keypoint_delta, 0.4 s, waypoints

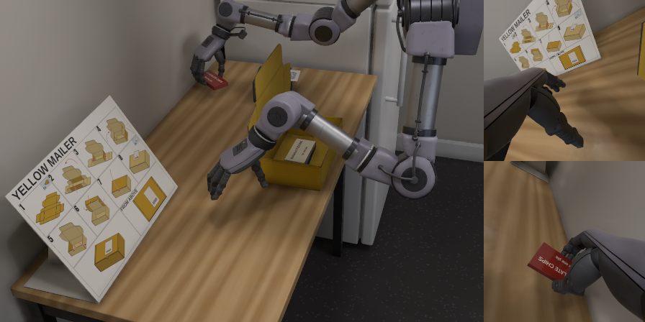R -161 896 1790, 0 100 0, -84 0 -54, 49, tips 15 14 124, 23 78 125, 5 79 125, -14 79 122, -34 73 109. L -64 845 1123, 0 100 0, 100 0 7, 96, tips 15 12 123, 26 -106 124, 5 -106 126, -16 -107 122, -39 -101 104. Base. Camera 1809, -4 57 82, 100 7 0

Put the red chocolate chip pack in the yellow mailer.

R574450567487500492512500508t501514498i499492499m500495499r500499500l500500500 L500500500t500500501i500500500m500501500r500500500l500498500 B499500500
